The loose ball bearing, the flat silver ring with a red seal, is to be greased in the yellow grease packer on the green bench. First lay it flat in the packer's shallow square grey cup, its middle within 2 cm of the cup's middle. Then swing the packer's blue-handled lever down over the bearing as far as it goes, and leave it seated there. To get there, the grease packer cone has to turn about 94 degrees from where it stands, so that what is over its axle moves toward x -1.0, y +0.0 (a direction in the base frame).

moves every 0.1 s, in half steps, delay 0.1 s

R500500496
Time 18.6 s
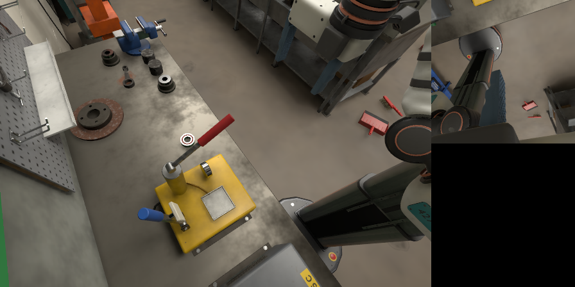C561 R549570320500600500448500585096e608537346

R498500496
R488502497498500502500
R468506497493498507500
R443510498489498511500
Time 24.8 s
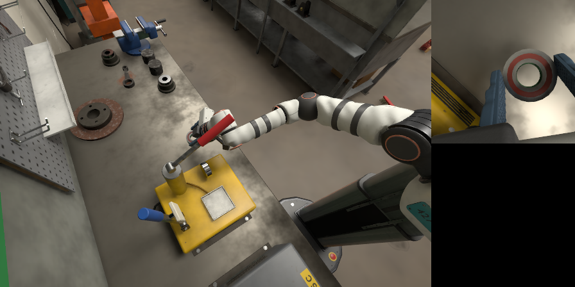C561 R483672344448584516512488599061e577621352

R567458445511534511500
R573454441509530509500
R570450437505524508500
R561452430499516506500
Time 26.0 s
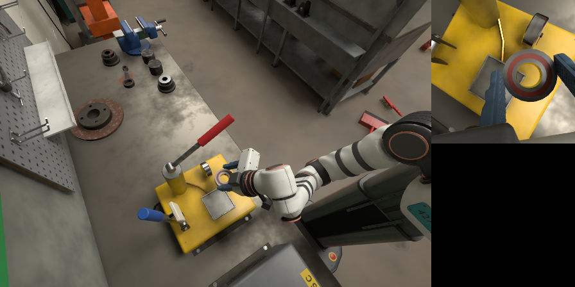C561 R506652291443581513522499598061e587650302

R487540433498486498500
R489548465
R493540493500498500500
R499526506
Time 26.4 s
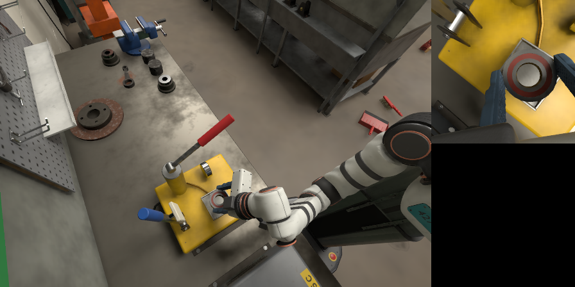C561 R503662281443582509515500599061e590650295

hold
hold
hold
hold
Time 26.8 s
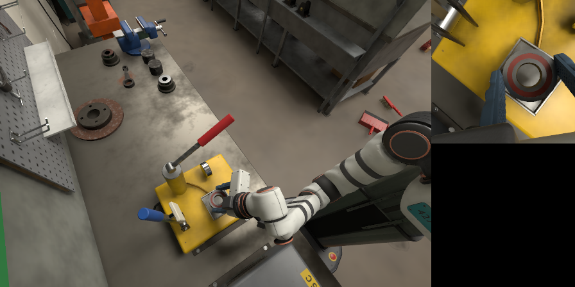C561 R503663282443582509515500599061e590650296

R504512500
R504528500
R502528500
R504522500
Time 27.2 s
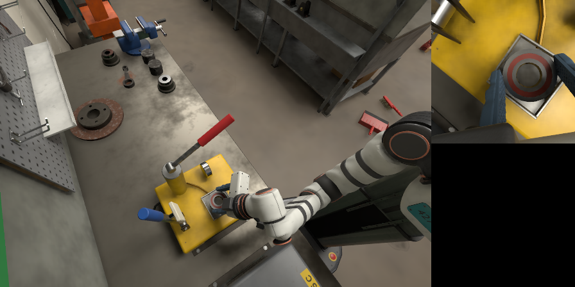C561 R503668282443582509515500599061e592651297

R504514500
R502508500
hold
hold
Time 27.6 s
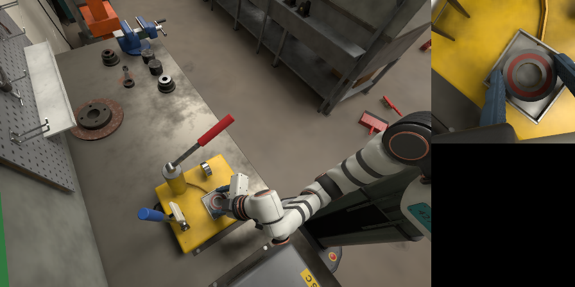C561 R503671282443582509515500599061e593652298

hold
R502498498500500500511
hold
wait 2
R504490498
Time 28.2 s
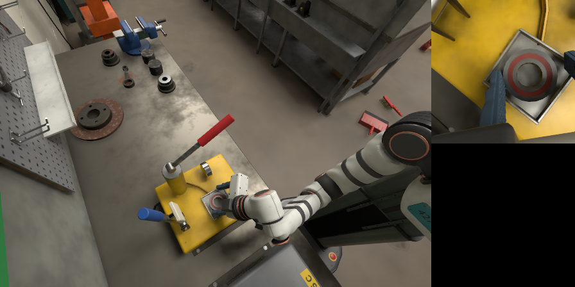C561 R503671282443582509515500599072e593651297

R507470493
R502446484502502502500
R491426469502506504500
R482418456505508506500
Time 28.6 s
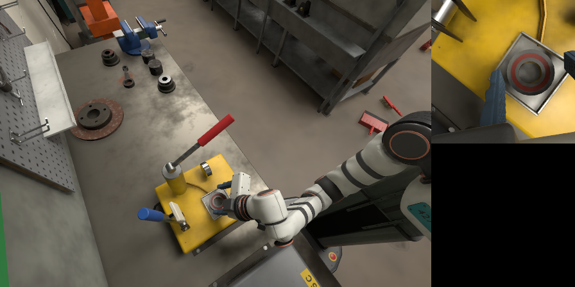C561 R504664281443581510516500599072e592651294

R475414450507510509500
R471412451507510511500
R467412453507510513500
R465412455510512517500
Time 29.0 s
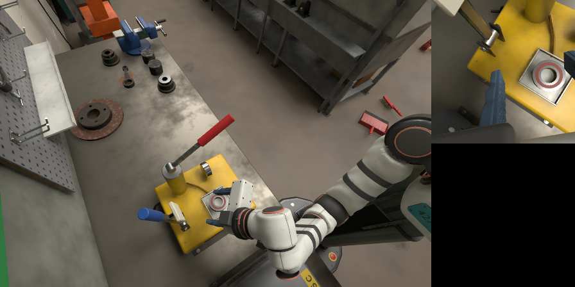C561 R497643269438576519524496597072e581639273

R461412456512514519500
R458412458516514524500
R452412467519516528500
R447418475521516532500
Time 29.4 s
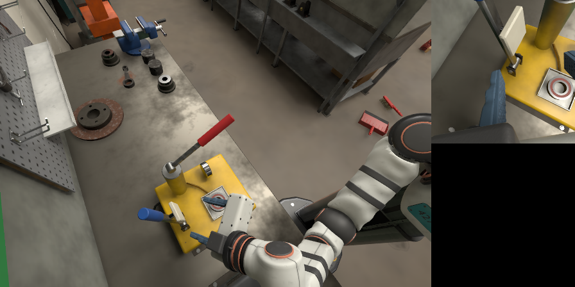C561 R488623260430563535536489593072e574625263

R446426483524516536500
R445438495524514536500
R441456512521510532500
R442478526514506523500
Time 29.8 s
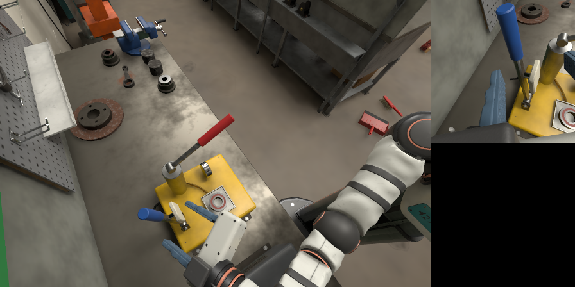C561 R476607257423536553551484585072e566614263

R451502537
R464516538
R473514531
R484508520
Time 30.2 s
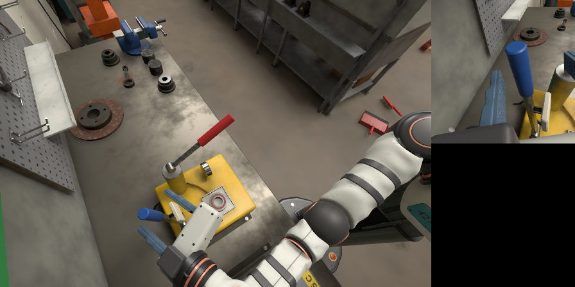C561 R466608264422529556553484583072e562613266

R495504509
hold
R504498500
hold
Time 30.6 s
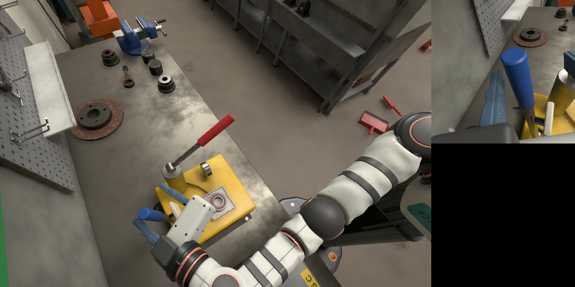C561 R463609267422529556553484583072e561613268

hold
hold
R504498502
hold
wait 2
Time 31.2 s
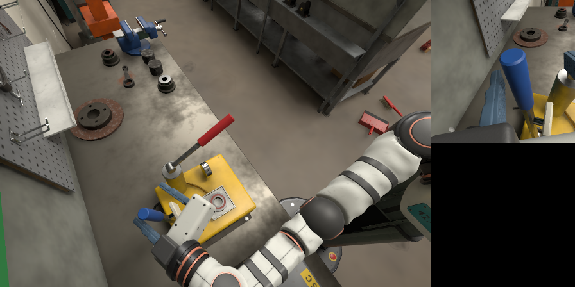C561 R463609267422529556553484583072e561613268

R504500500500500500460
R504500500500500500460
R502498500500500500460
hold
R504498500500500502472
hold
